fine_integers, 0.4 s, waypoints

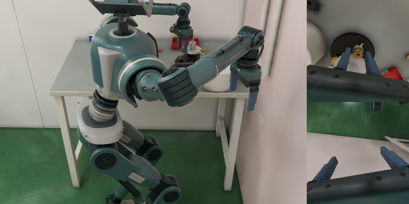R 331 -374 316, 0 0 -100, 0 100 0, 110. L 414 379 125, 0 0 -100, -30 95 0, 36. Base. Camera -214 -1224 977, 23 79 -57, 96 -29 -2
33051,-37426,31574,0,31414,-4,11000,41434,37858,12482,4746,-31034,-52,3616,0,0,0

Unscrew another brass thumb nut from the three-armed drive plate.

33059,-37428,31558,2,31412,-1,11000,41383,37804,12451,-9216,-30037,-29,3616,-1,-10,0
